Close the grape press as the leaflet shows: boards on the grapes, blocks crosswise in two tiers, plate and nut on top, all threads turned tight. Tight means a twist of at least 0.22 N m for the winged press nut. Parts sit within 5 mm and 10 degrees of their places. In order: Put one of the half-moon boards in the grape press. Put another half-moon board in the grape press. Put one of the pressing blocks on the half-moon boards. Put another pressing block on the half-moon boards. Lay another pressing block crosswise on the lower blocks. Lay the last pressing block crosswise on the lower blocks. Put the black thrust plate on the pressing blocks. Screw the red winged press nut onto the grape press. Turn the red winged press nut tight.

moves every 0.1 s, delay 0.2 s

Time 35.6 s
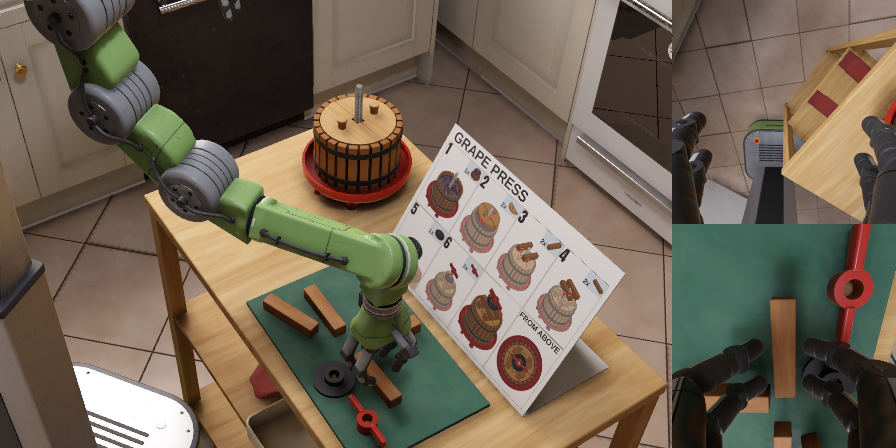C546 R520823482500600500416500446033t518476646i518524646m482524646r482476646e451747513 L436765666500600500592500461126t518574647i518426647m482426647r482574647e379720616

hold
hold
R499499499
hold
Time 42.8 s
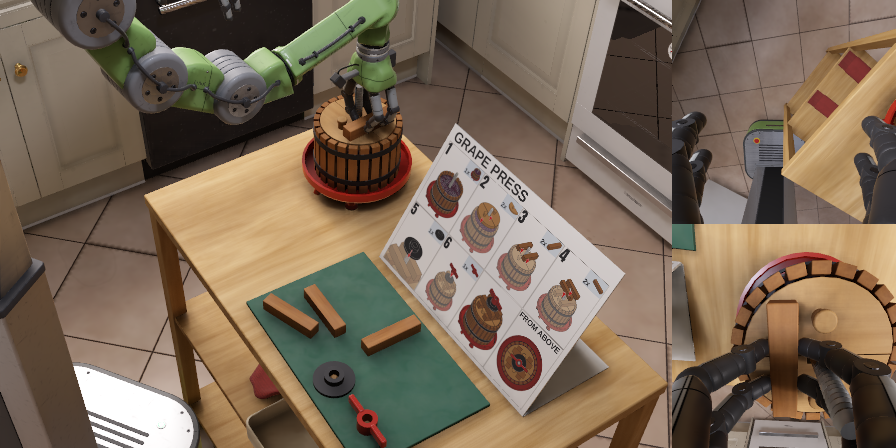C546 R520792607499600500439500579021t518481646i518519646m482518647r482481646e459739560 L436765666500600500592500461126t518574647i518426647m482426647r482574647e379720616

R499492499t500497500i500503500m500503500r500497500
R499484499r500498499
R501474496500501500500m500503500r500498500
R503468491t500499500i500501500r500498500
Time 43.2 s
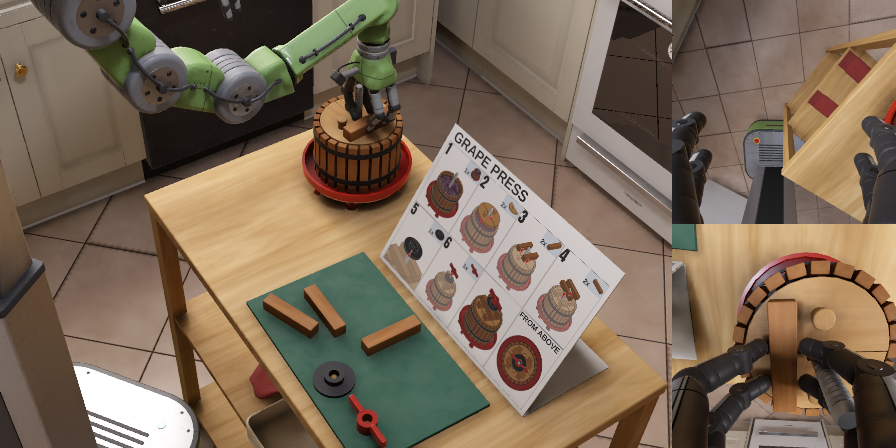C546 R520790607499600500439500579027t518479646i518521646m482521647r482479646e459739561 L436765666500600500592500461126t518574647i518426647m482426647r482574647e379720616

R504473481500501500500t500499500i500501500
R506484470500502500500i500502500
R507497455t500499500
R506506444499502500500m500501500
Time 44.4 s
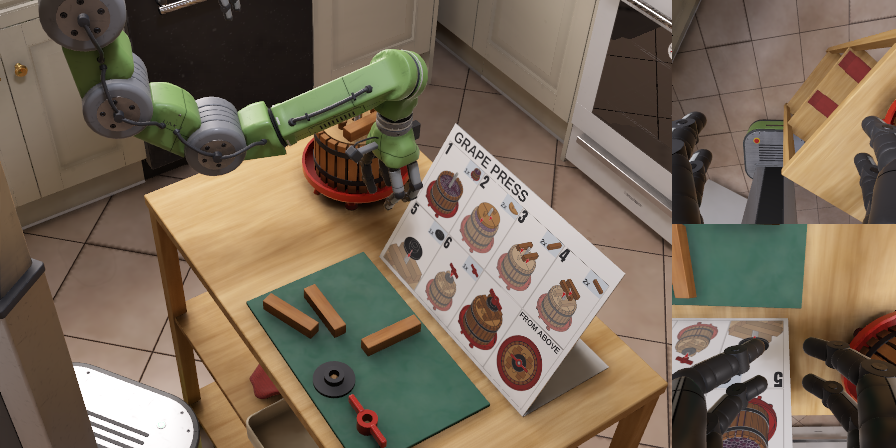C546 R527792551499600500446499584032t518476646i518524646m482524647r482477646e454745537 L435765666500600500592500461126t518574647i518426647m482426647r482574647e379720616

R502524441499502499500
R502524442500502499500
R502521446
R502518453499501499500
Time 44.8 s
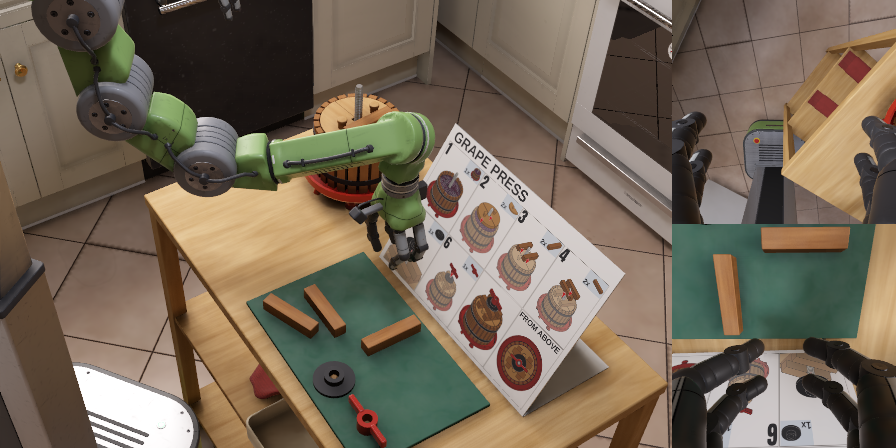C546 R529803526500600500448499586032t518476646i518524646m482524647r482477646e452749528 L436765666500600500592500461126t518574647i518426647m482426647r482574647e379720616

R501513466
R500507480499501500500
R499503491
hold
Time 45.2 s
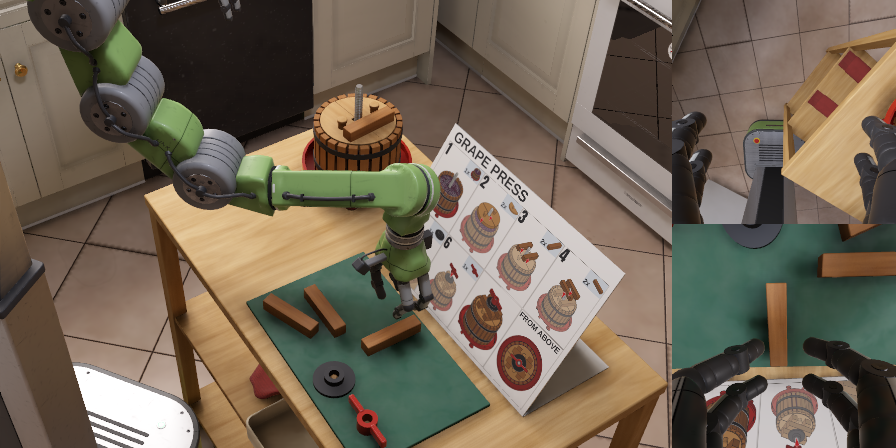C546 R530810509500600501449499586032t518476646i518524646m482524647r482477646e453749522 L436765666500600500592500461126t518574647i518426647m482426647r482574647e379720616

hold
R499498500
hold
hold
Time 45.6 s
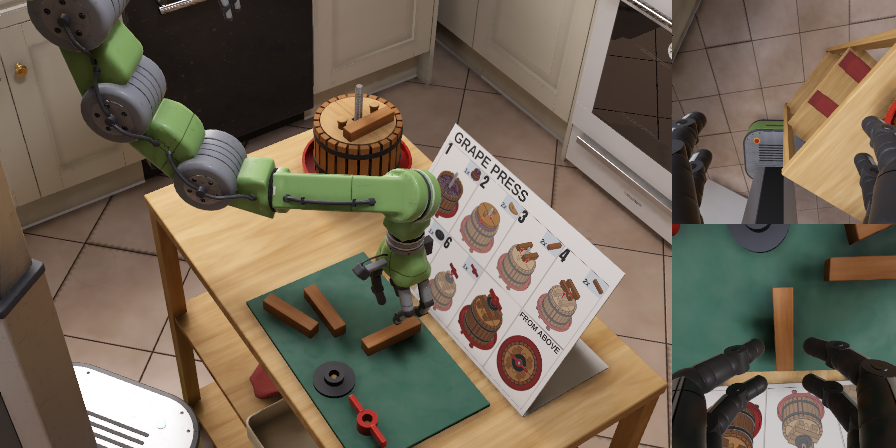C546 R530811507500600500450500587032t518476646i518524646m482524647r482477646e454749521 L435765666500600500592500461126t518574647i518426647m482426647r482574647e379720616

R497505499
R495512498
R493520497
R493525496
R495525497
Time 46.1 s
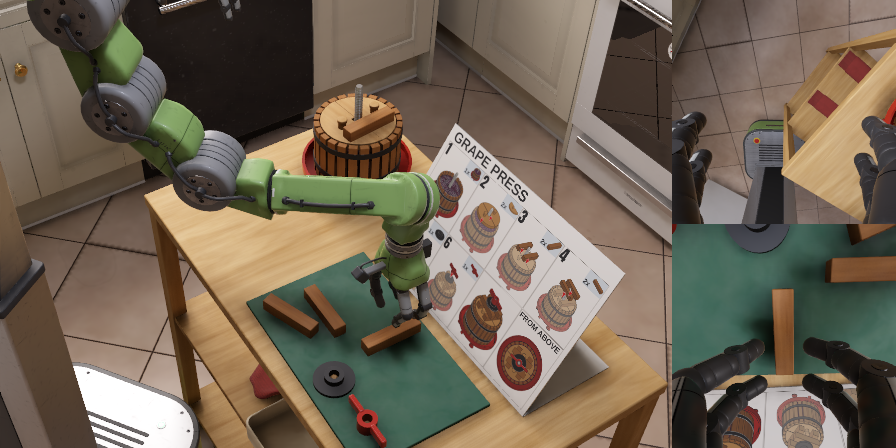C546 R529814506500600500450500587032t518476646i518524646m482524647r482477646e453749521 L436765666500600500592500461126t518574647i518426647m482426647r482574647e379720616

R497521499500500499500
R498515499
R498510499
R499504500
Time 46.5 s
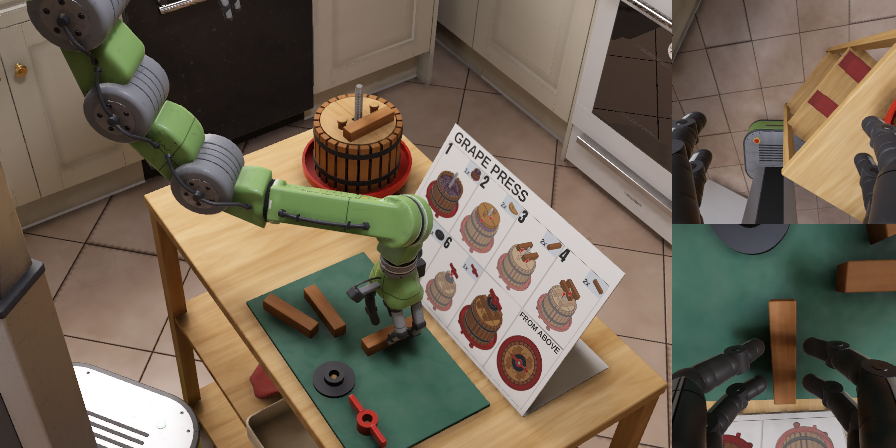C546 R528824505499600500450500587032t518476646i518524646m482524647r482477646e453751521 L435765666500600500592500461126t518574647i518426647m482426647r482574647e379720616

R499500500
hold
hold
Rt500504501i500496501m500494500r500504501
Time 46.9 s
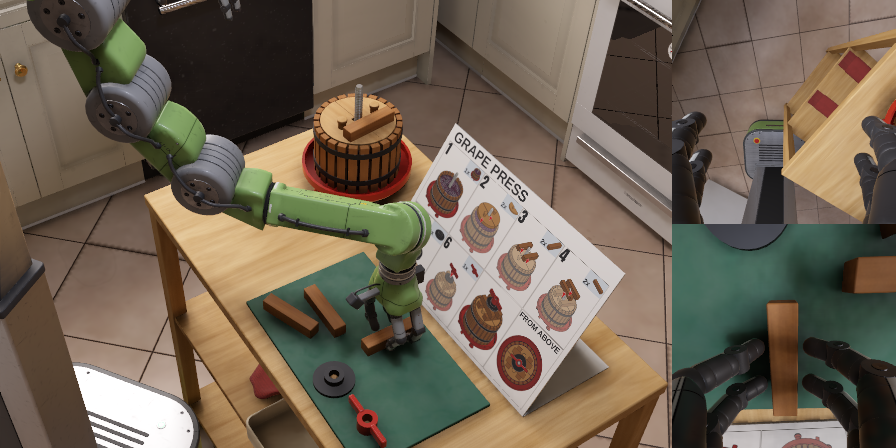C546 R528828505500600500450500587032t518476646i518524646m482524647r482477646e453751521 L435765666500600500592500461126t518574647i518426647m482426647r482574647e379720616

R499500499
Rt500504500i500496500r500505500
Rt500506500i500494500m500494500r500506500
Rt500506500i500494500m500494500r500506500
R498499500t500501500m500499500r500501500
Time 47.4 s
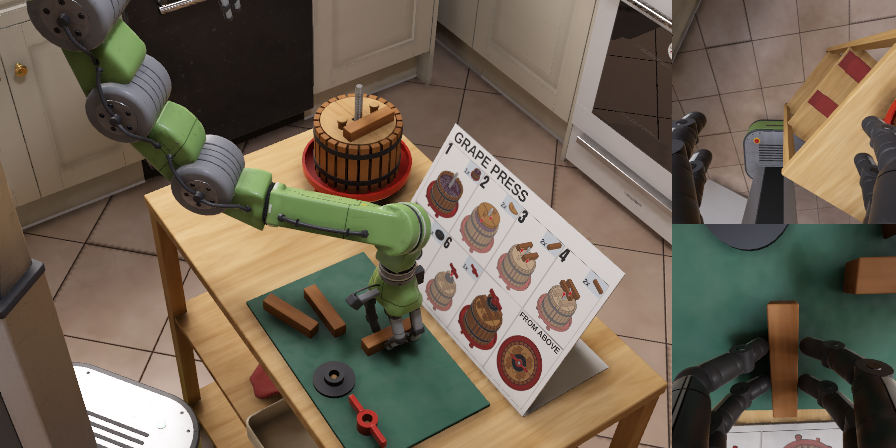C546 R528828505500600500450500587025t518480647i518521647m482519647r482480647e453751521 L436765666500600500592500461126t518574647i518426647m482426647r482574647e379720616

Rt500507497i500489496m500488495r500512495
Rt500515493i500479490m500477489r500523490
Rt500522489i500471485m500469484r500531484
Rt500521490
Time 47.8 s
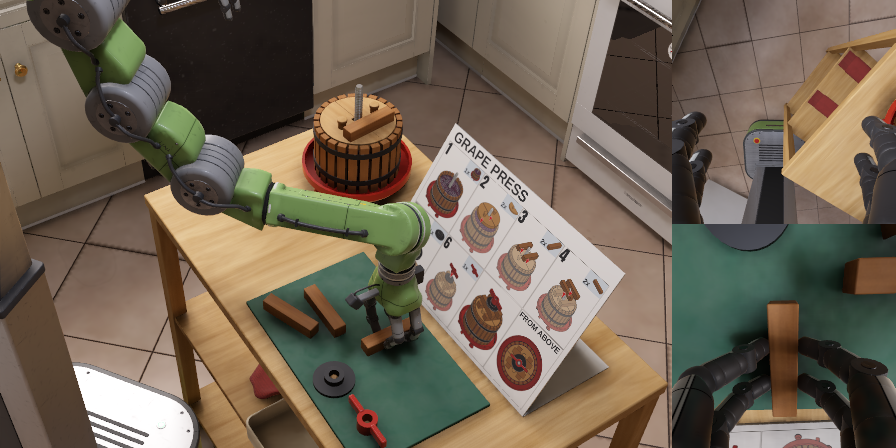C546 R528828505500600500450500587021t518482648i518519648m482518648r482481648e453751521 L435765666500600500592500461126t518574647i518426647m482426647r482574647e379720616

R499494500
R499487500
R499477504
R498466512500499500500
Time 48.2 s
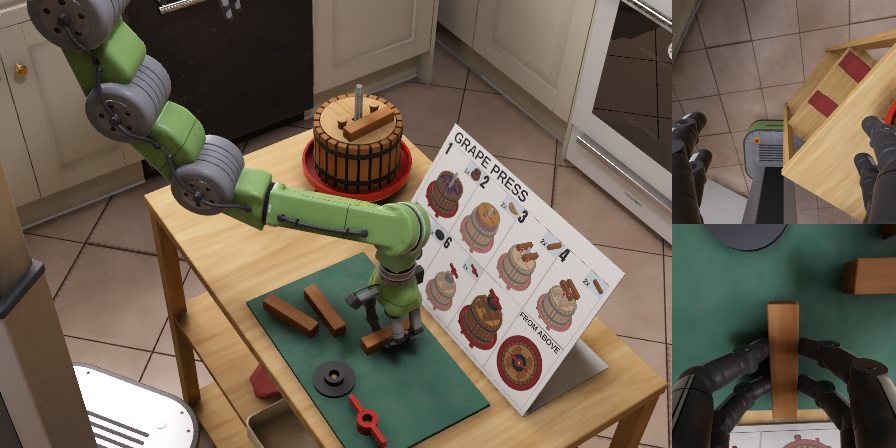C546 R527827505500600500450500587018t518483646i518517646m482517646r482483646e453751521 L436765666500600500592500461126t518574647i518426647m482426647r482574647e379720616

R496460524
R493460538500499500500
R492462548500498501500
R491465553
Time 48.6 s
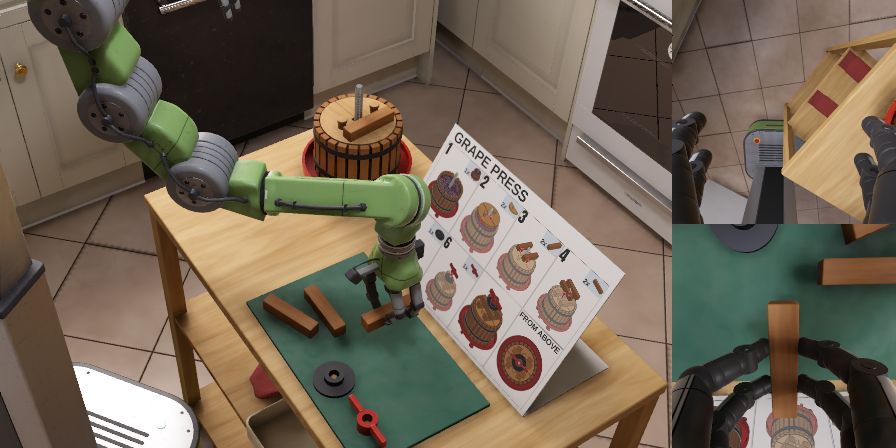C546 R527814511501600500449501586018t518483646i518517646m482517646r482483646e450751523 L436765666500600500592500461126t518574647i518426647m482426647r482574647e379720616

R491468555501498501500
R490470555
R490471556501498501500
R490471556
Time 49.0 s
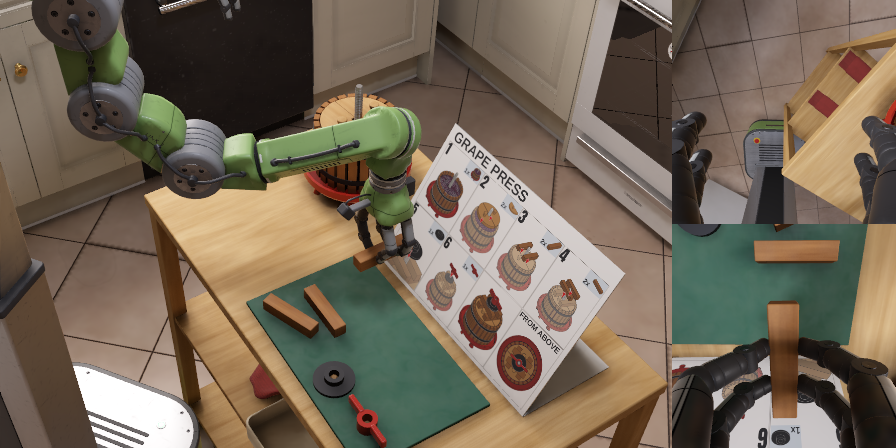C546 R524801530501600499448501585018t518483646i518517646m482517646r482483646e447750530 L435765666500600500592500461126t518574647i518426647m482426647r482574647e379720616

R490471557501498500500
R490471557500498500500
R490471557500498501500e508478522 Le501499501
R490471557501498501500e508471523 Le501499502
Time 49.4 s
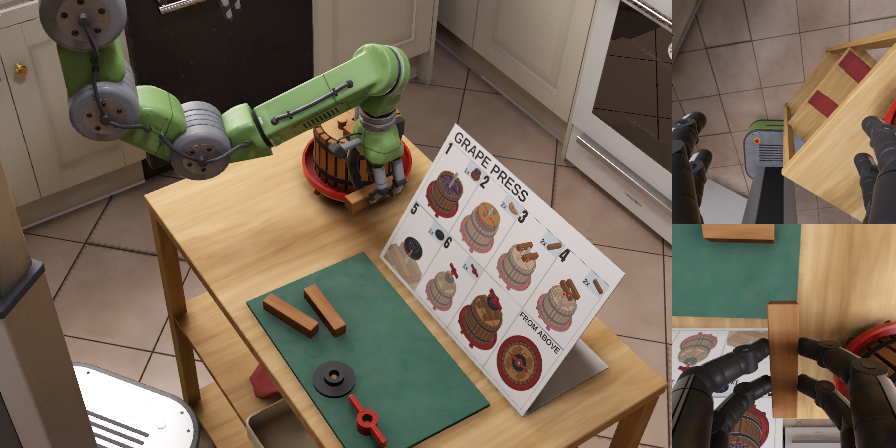C546 R520787557501600500445501584018t518483646i518517646m482517646r482483646e448746537 L436765666500600500592500461126t518574647i518426647m482426647r482574647e379720616

R490472556501498500500e507471524 Le501499501
R490473556501498500500e508473526 Le501499500
R489475557501498500500e510475528
R489478558501498500500e510477531 Le500497501
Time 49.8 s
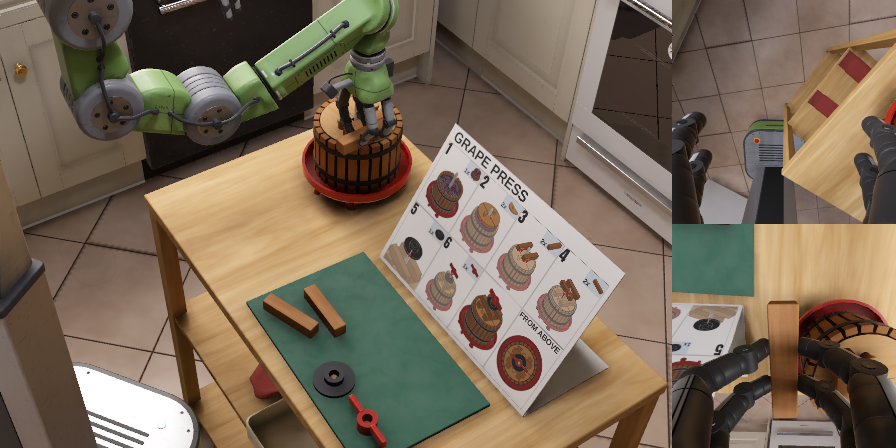C546 R516776582500600499443501582018t518483646i518517646m482517646r482483646e451736547 L436765666500600500592500461126t518574647i518426647m482426647r482574647e379720616

R490486556e509483532
R490497551501499500500
R491503540
R493505526
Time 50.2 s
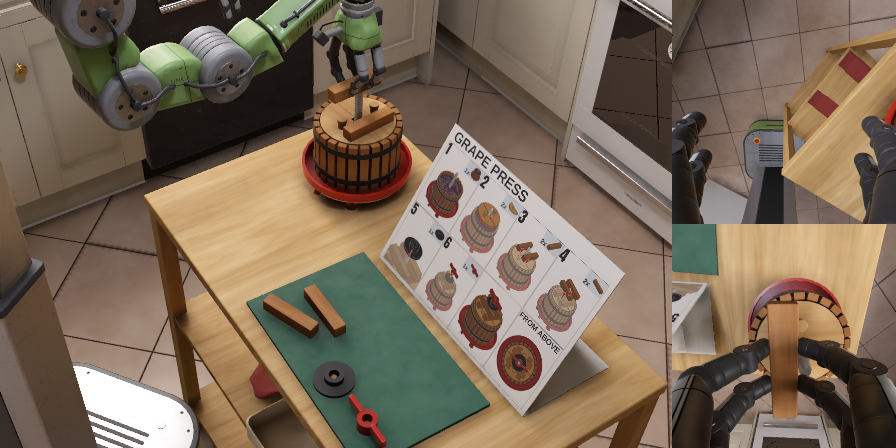C546 R513768604500600499441501581018t518483646i518517646m482517646r482483646e455726560 L435765666500600500592500461126t518574647i518426647m482426647r482574647e379720616

R496504512
R498501503501499499500
hold
hold
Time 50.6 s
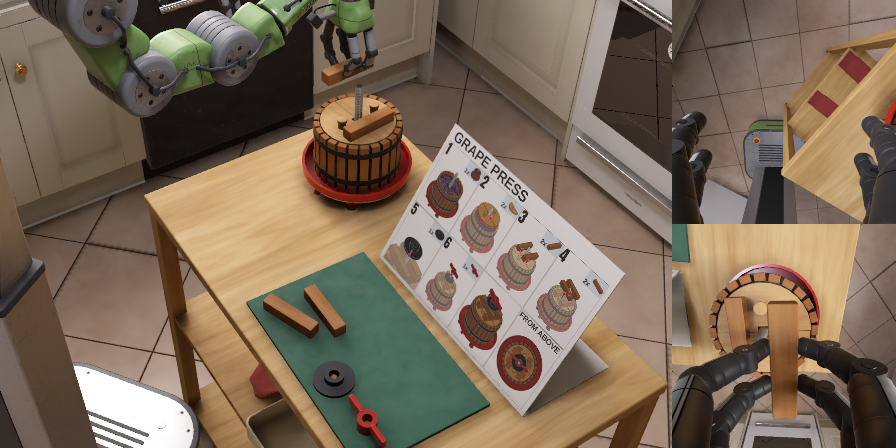C546 R510769620500600499440501580018t518483646i518517646m482517646r482483646e456725568 L436765667500600500592500461126t518574647i518426647m482426647r482574647e379720616

hold
hold
hold
hold
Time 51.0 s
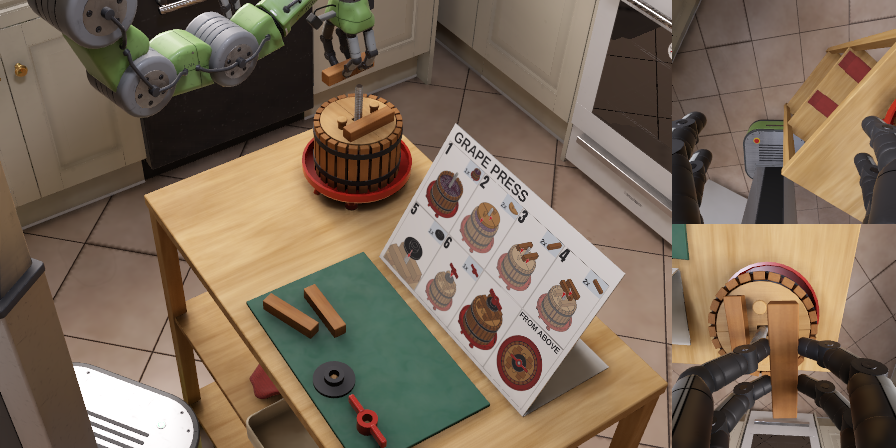C546 R510770620500600500440500580018t518483646i518517646m482517646r482483646e456726568 L436765666500600500592500461126t518574647i518426647m482426647r482574647e379720616

R499499499
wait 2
R498503499
R498508499500499501500
R498516499
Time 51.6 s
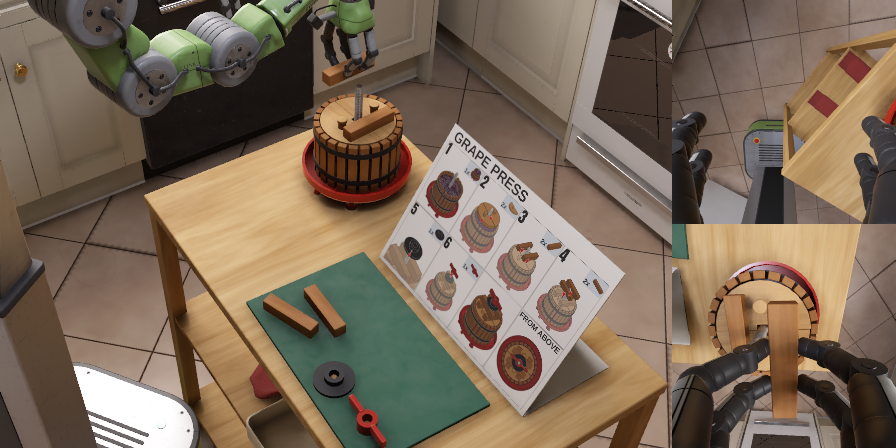C546 R510770620500600500440500580018t518483646i518517646m482517646r482483646e456726568 L436765666500600500592500461126t518574647i518426647m482426647r482574647e379720616

R499523499
R498530499
R498531499
R498528499
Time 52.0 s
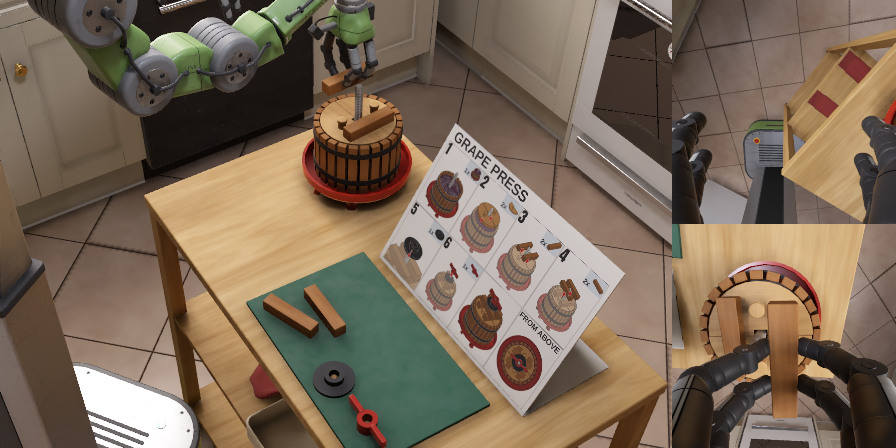C546 R510777620499600499439500579018t518483646i518517646m482517646r482483646e456729567 L436765666500600500592500461126t518574647i518426647m482426647r482574647e379720616

R499522499
R499515499
R498509499
R498504499
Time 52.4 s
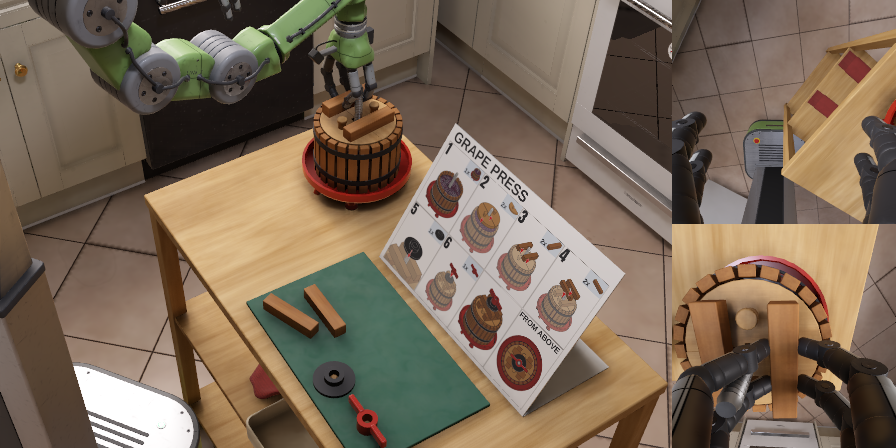C546 R510788620499600499439500579018t518483646i518517646m482517646r482483646e455734566 L436765666500600500592500461126t518574647i518426647m482426647r482574647e379720616

hold
hold
Rt500510496i500485494m500485494r500515494
R499498499t500499500i500499500m500499500r500501500
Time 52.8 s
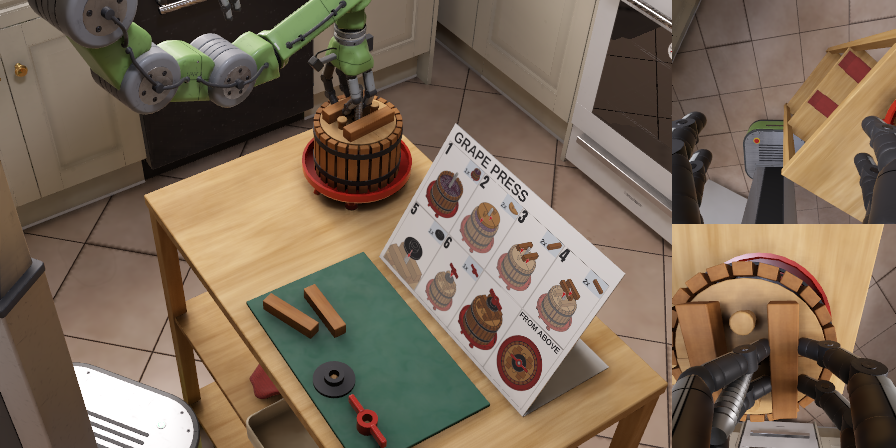C546 R510792620499600500439500579018t518483646i518517646m482517646r482483646e455735566 L436765666500600500592500461126t518574647i518426647m482426647r482574647e379720616

Ri500501500m500501500r500499500
Rt500499500i500501500m500501500r500499500
Rt500499500i500502500m500501500r500499500
R498498499t500498500i500502500m500502500r500498500
R498492499t500495500i500505500m500505500r500495500
R499483500t500496500i500504500
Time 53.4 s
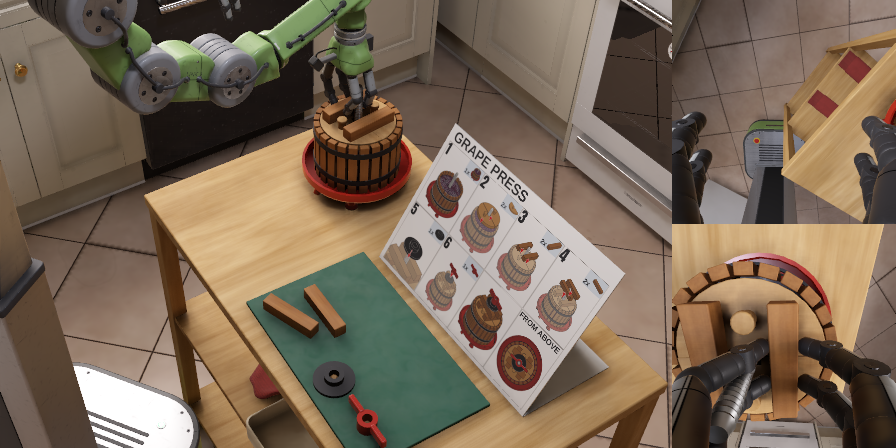C546 R510792620499600500439500579023t518481647i518520647m482519647r482481647e455735566 L436765666500600500592500461126t518574647i518426647m482426647r482574647e379720616

R501467499r500497500
R502455496500501500500
R502456490500503500500
R501465481499506500500
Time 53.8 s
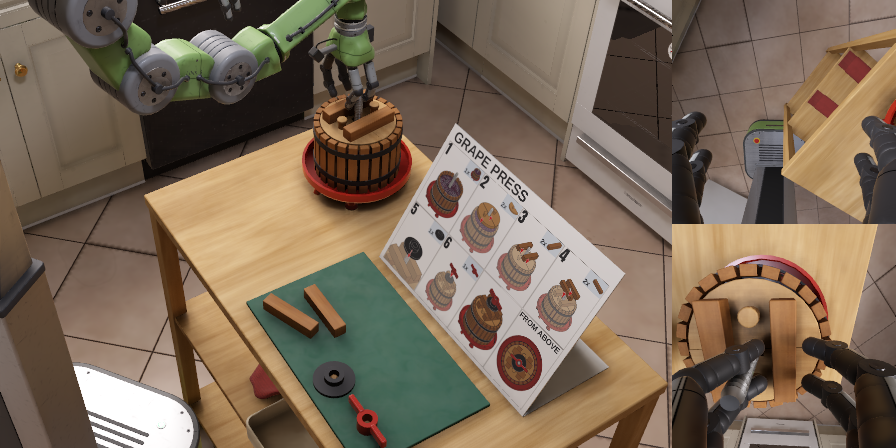C546 R511785620500600500439500579032t518476647i518524647m482524647r482476647e455733566 L436765666500600500592500461126t518574647i518426647m482426647r482574647e379720616

R497480467499511500500
R493493455500515500500
R489506445500518501500e480511466 Le501498501
R486515439499521501500e476514463
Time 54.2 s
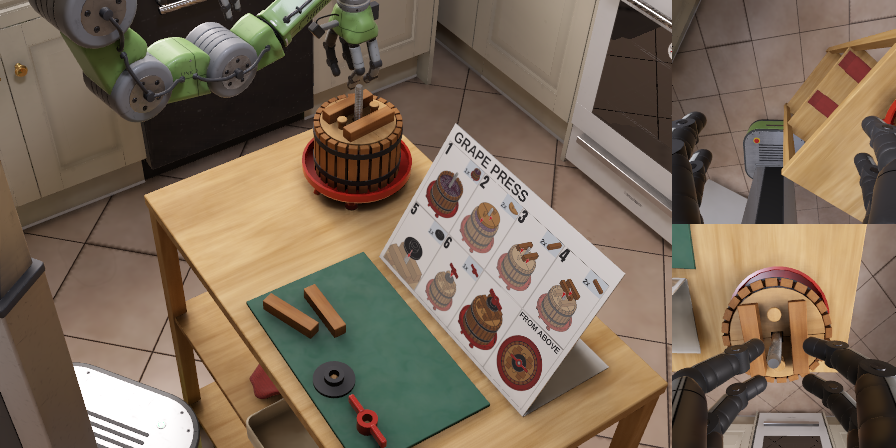C546 R511770612500600500447500585032t518476647i518524647m482524647r482476647e455729562 L436765667500600500592500461126t518574647i518426647m482426647r482574647e379720616

R484522437499523501500e472519464
R483525439499523500500
R483526440499523500500
R482527440499523501500
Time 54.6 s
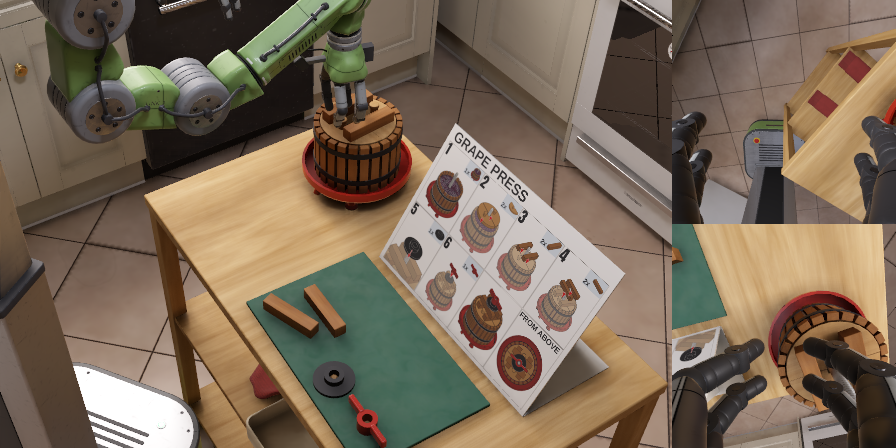C546 R506776587500600501474499597032t518476647i518524647m482524647r482476647e444736546 L436765666500600500592500461126t518574647i518426647m482426647r482574647e379720616

R482528440499523501500
R482529441498524500500
R482530441498524500500
R482529441499523500500
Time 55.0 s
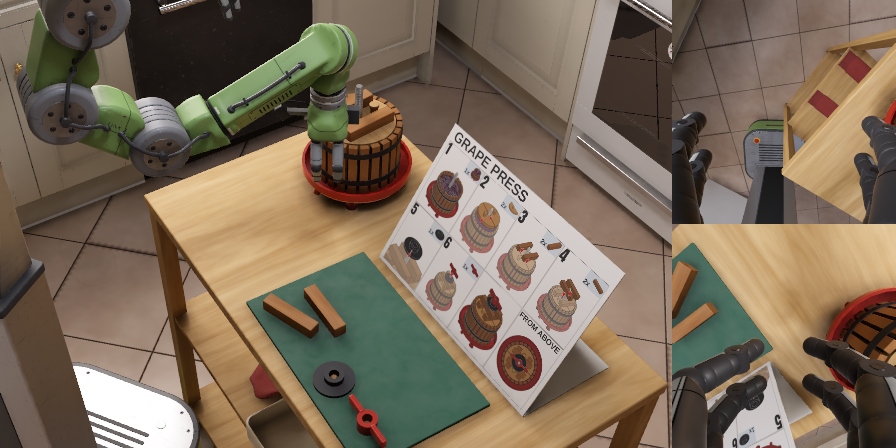C546 R499787562500600501508499600032t518476647i518524647m482524647r482476647e430745534 L435765666500600500592500461126t518574647i518426647m482426647r482574647e379720616

R482529441499522500500
R482529442499521500500
R483527446499519500500
R485524452499515500500
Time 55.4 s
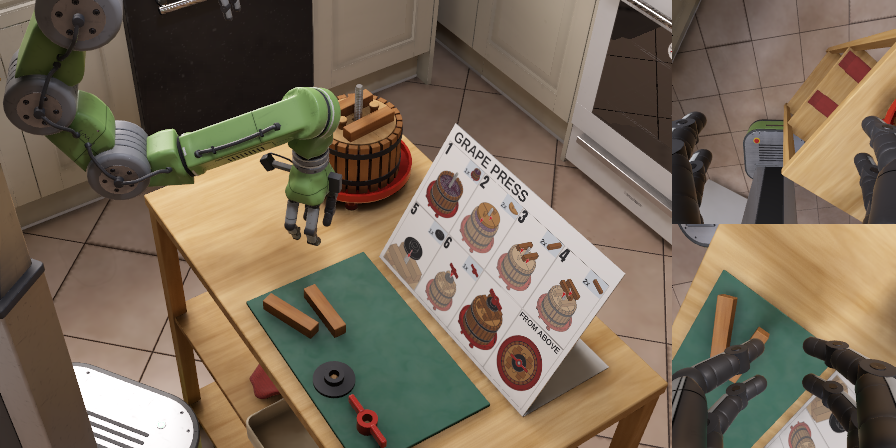C546 R492800537500600501541499591032t518476647i518524647m482524647r482476647e416751528 L435765666500600500592500461126t518574647i518426647m482426647r482574647e379720616

R489517465499510500500
R493511478499506500500
R496505489499503500500
hold
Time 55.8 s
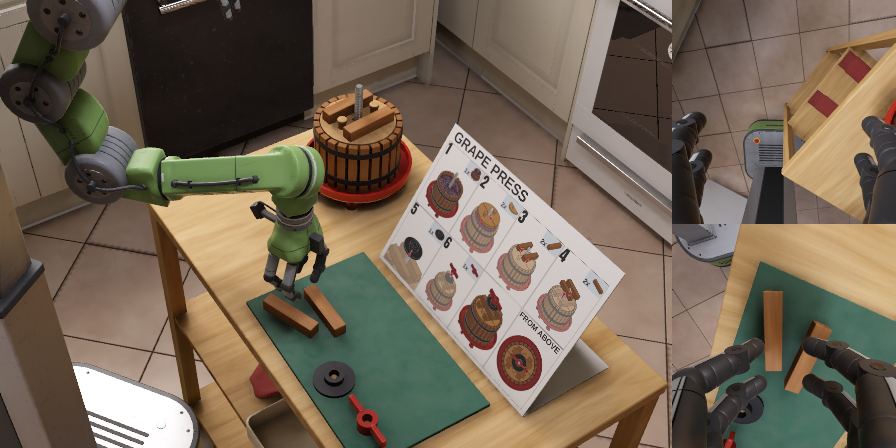C546 R487809518500600501559499581032t518476647i518524647m482524647r482476647e411754529 L435765666500600500592500461126t518574647i518426647m482426647r482574647e379720616

hold
hold
R497505501
R495512503
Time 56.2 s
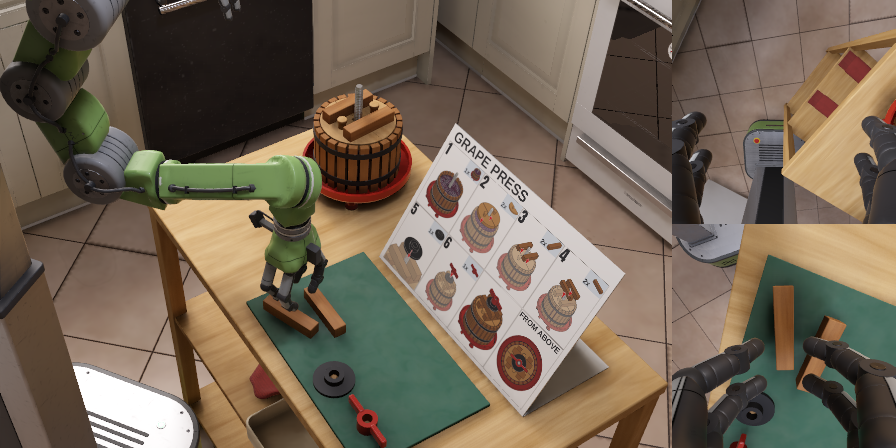C546 R486811514500600500562500578032t518476647i518524647m482524647r482476647e410754529 L435765666500600500592500461126t518574647i518426647m482426647r482574647e379720616

R494520504
R494525504
R495525503
R497522501
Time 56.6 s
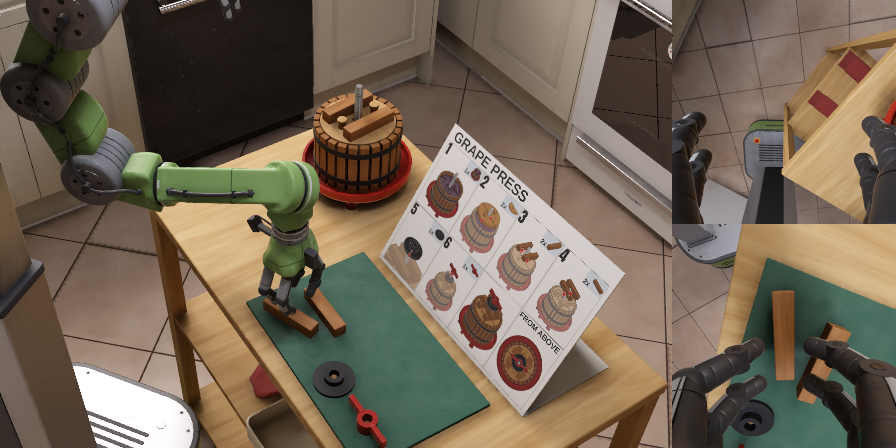C546 R484817516500600500562500578032t518476647i518524647m482524647r482476647e409755530 L435765666500600500592500461126t518574647i518426647m482426647r482574647e379720616

R499516500
R499510499
R499505499
hold
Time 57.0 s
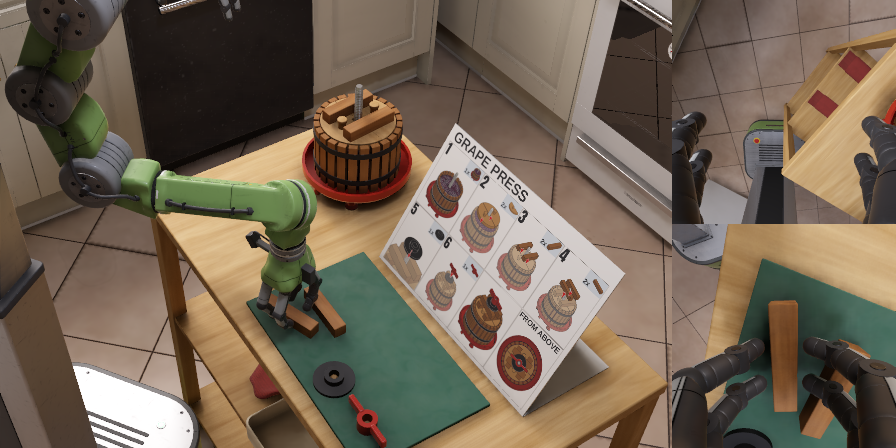C546 R483826516500600500562500578032t518476647i518524647m482524647r482476647e408756530 L435765666500600500592500461126t518574647i518426647m482426647r482574647e379720616

hold
hold
Rt500505500i500494500m500494500r500506500
hold
Rt500505500i500494500m500494500
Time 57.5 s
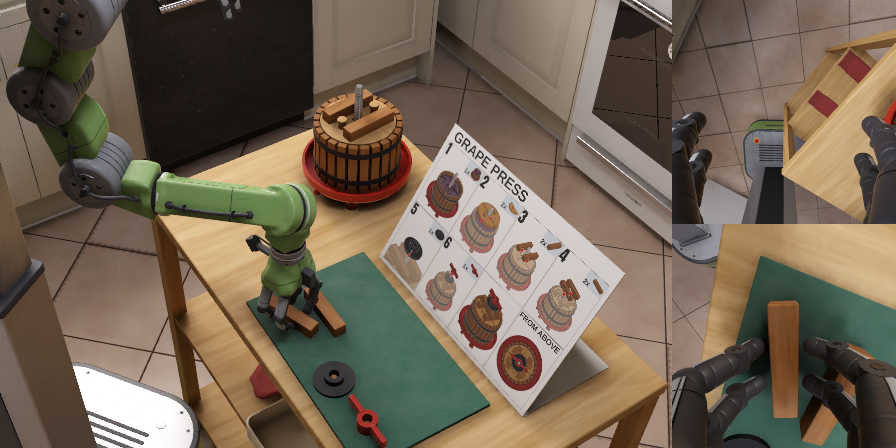C546 R483828516500600500562500578032t518476647i518524647m482524647r482476647e408757530 L435765666500600500592500461126t518574647i518426647m482426647r482574647e379720616

Rt500505500i500494500m500494500r500506500
R499498500t500503500i500499500m500499500r500501500
Rt500508497i500488495m500488495r500512495
Rt500515493i500477489m500477489r500522489
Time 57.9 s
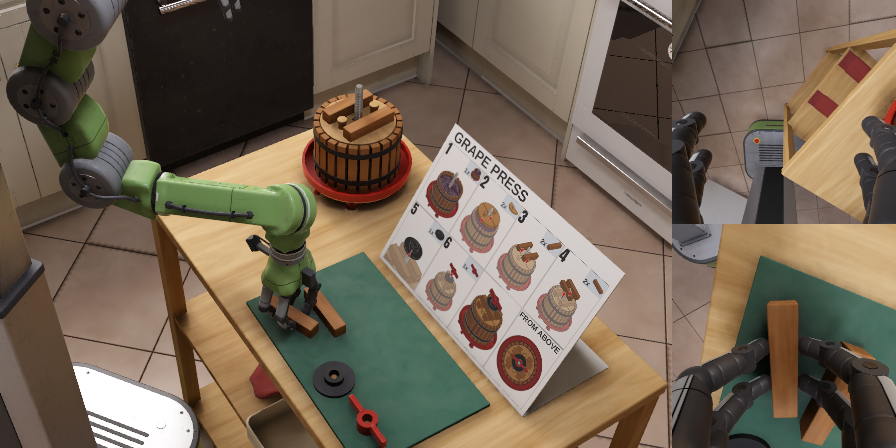C546 R483828516500600500562500578022t518481647i518519647m482519647r482481647e408757530 L435765666500600500592500461126t518574647i518426647m482426647r482574647e379720616

Rt500520490i500469484m500469484r500530485
R499496499m500471486r500529486
R499489499500501500500i500471486
R500478506
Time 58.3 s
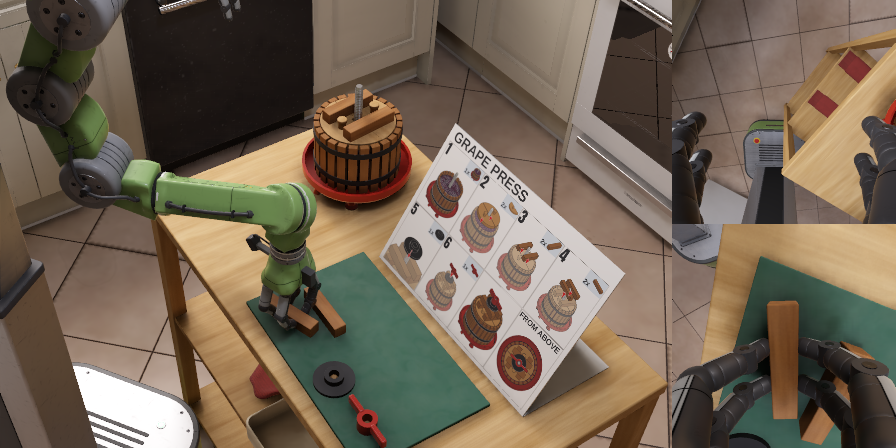C546 R483827516500600500562500578018t518483646i518517646m482517646r482483646e408756530 L435765666500600500592500461126t518574647i518426647m482426647r482574647e379720616

R504466518500502500500
R508460531500503500500
R512460543500504500500
R514463551500504500500
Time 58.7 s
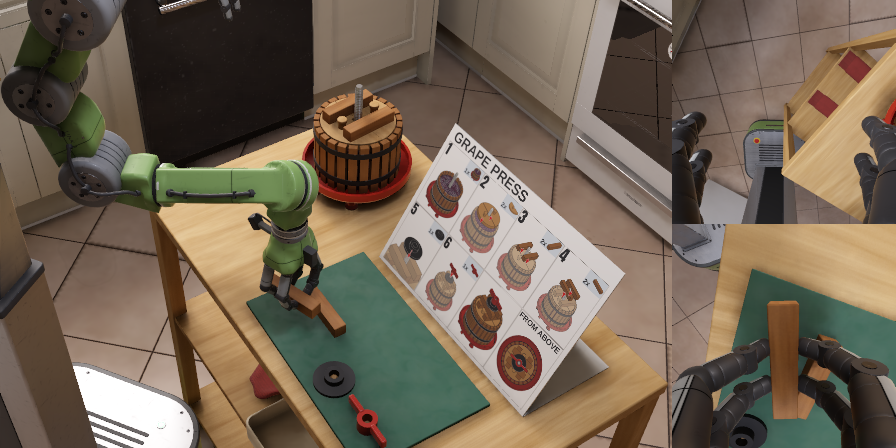C546 R484819520500600500564500577018t518483646i518517646m482517646r482483646e408755529 L435765666500600500592500461126t518574647i518426647m482426647r482574647e379720616

R515466554501504500500
R515468556501504501500
R515469557501505501500
R515470558501505500500
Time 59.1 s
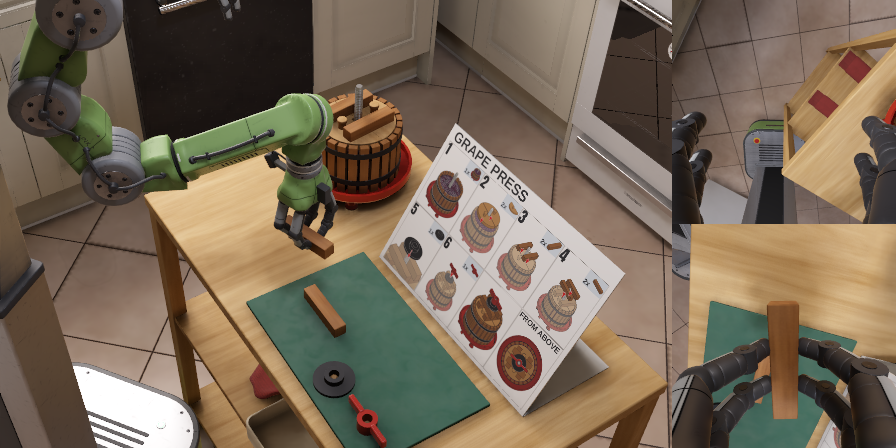C546 R491803540501600499568500573018t518483646i518517646m482517646r482483646e415753528 L435765666500600500592500461126t518574647i518426647m482426647r482574647e379720616

R515471558501505500500
R515471558501504500500
R515471558501504500500e535476529 Le500499501
R515471558501505500500e533471532
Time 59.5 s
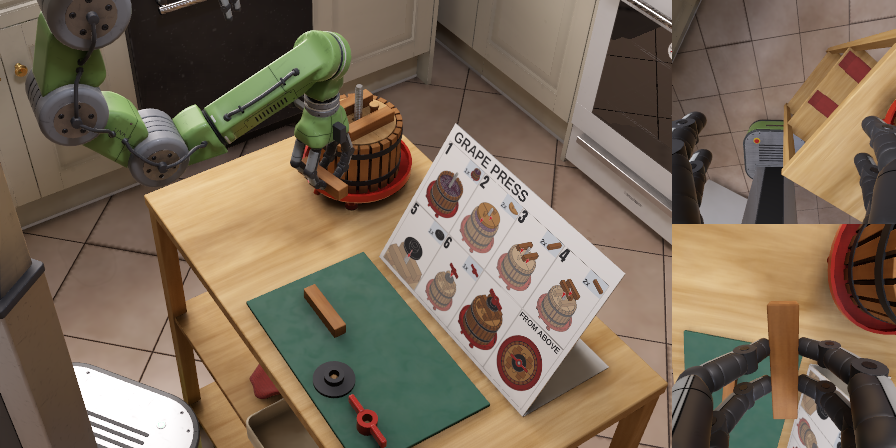C546 R498789568500600499574501568018t518483646i518517646m482517646r482483646e430750535 L436765666500600500592500461126t518574647i518426647m482426647r482574647e379720616

R515470557501505500500e532472535 Le500497500
R514471555501504499500e529472535 Le500499501
R513474551501503499500e526474534
R510479541
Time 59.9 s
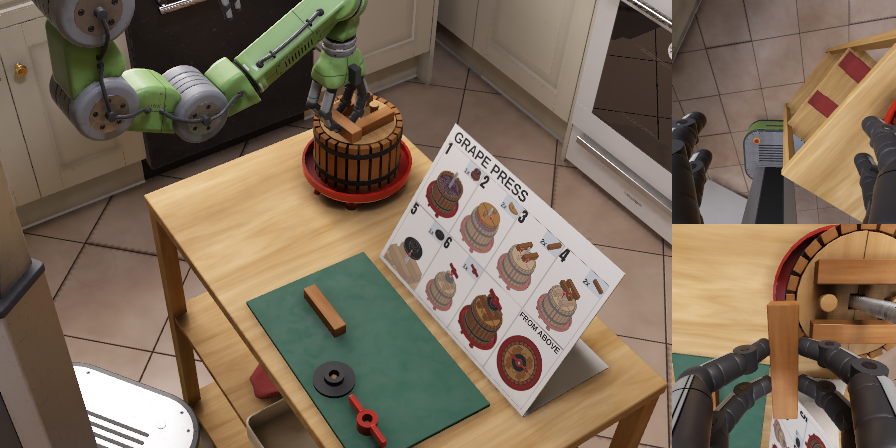C546 R506777593500600499578501562018t518484646i518517646m482517646r482483646e444739549 L436765666500600500592500461126t518574647i518426647m482426647r482574647e379719616

R506485527501501499500
R502491514
R500495504501501500500
hold
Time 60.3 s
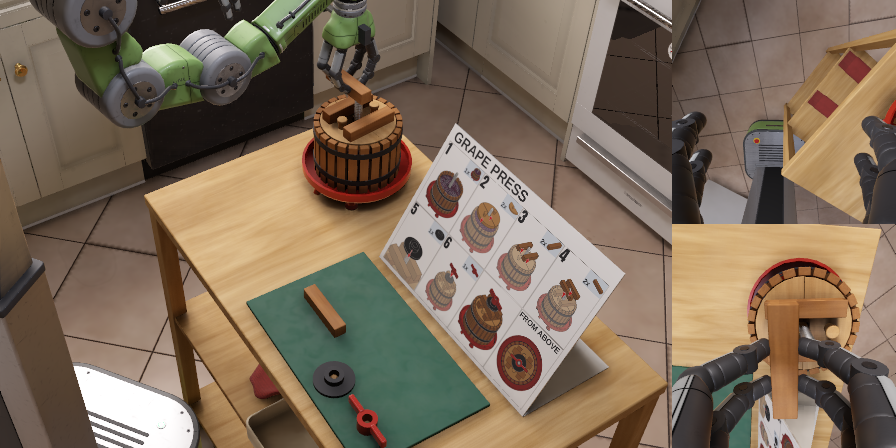C546 R510770608500600499580501561018t518484646i518517646m482517646r482483646e453729561 L436765667500600500592500461126t518574647i518426647m482426647r482574647e379720616

hold
hold
R499503499501499499500
R499508498
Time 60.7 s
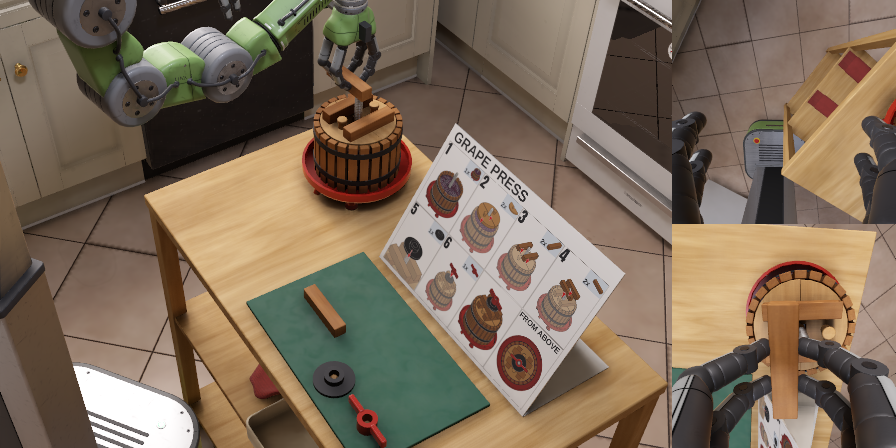C546 R510769610500600499580501560018t518484646i518517646m482517646r482483646e454729561 L436765666500600500592500461126t518574647i518426647m482426647r482574647e379720616

R498513498
R499517499
R498521499
R498522499
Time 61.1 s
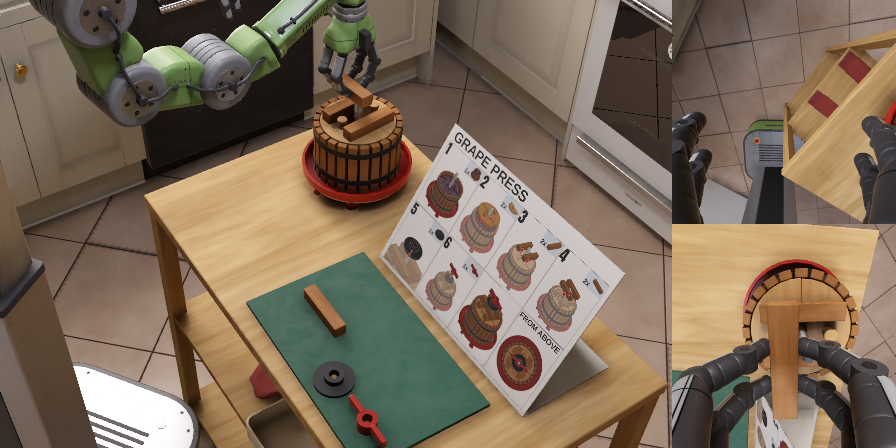C546 R510774609500600500580500561018t518484646i518517646m482517646r482483646e453731561 L436765666500600500592500461126t518574647i518426647m482426647r482574647e379720616

R498520499
R499515500
R499510499
R498506499
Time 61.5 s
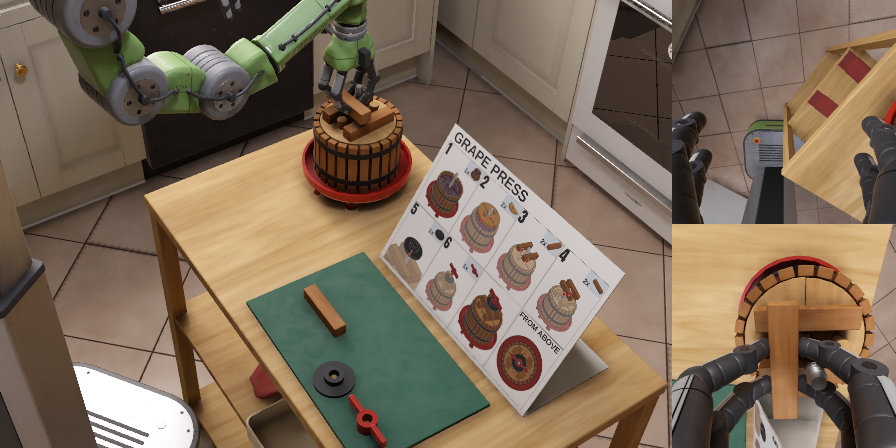C546 R510784609500600500580500561018t518484646i518517646m482517646r482483646e452736560 L436765666500600500592500461126t518574647i518426647m482426647r482574647e379720616

R498503499
hold
hold
Rt500514494i500477490m500478490r500522491
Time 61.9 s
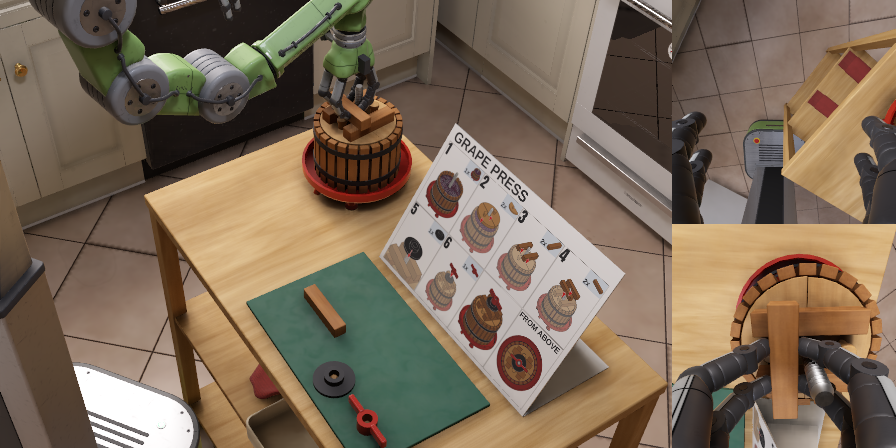C546 R510786609501600500580499560018t518484646i518517646m482517646r482483646e452738560 L436765666500600500592500461126t518574647i518426647m482426647r482574647e379720616

R499498499t500505498i500492497m500492497r500508497
Rt500499500i500501500m500501500r500499500
Rt500499500m500501500r500499500
Rt500499500i500501500m500501500r500499500
R498497499t500498500i500502500m500502500r500498500
R498491500t500496500i500504500m500504500r500496500
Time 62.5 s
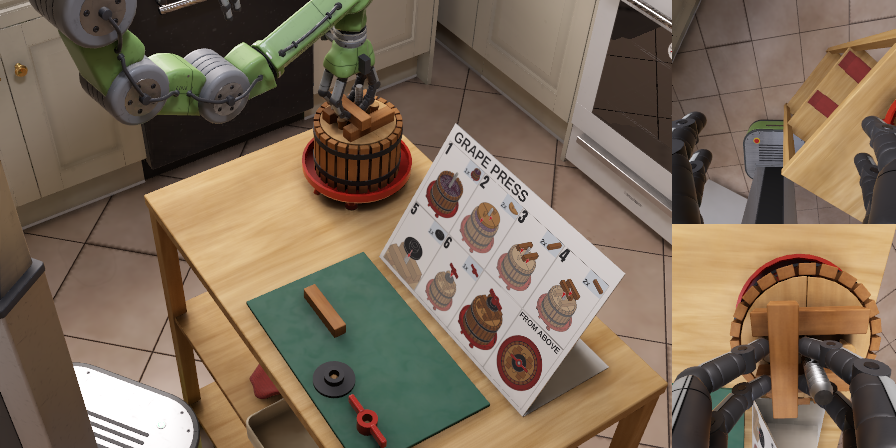C546 R510786609501600500580499561022t518481646i518519647m482519647r482481646e452738560 L436765666500600500592500461126t518574647i518426647m482426647r482574647e379720616

R497484500t500495500i500504500m500504500r500496500
R493476496500501500500t500497500
R489474490
R487483478500502500500r500499500
